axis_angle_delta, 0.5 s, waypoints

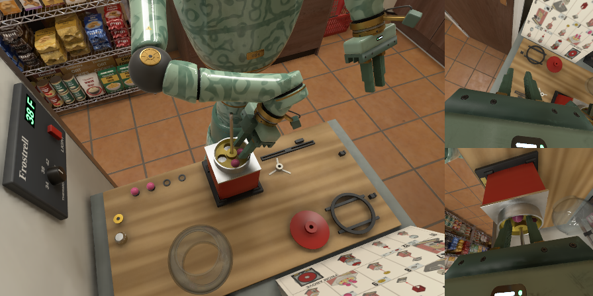R 421 -160 178, -1 -50 -87, 100 -1 0, 31. L 452 167 321, 55 13 -82, 22 -97 0, 24. Base. Camera 787 -321 792, -53 16 -84, 34 94 -4

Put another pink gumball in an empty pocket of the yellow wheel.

right position: -3.5 1.8 5.3; rotation: 0.01 -0.02 -1.00 6.9; gripper: 3.4
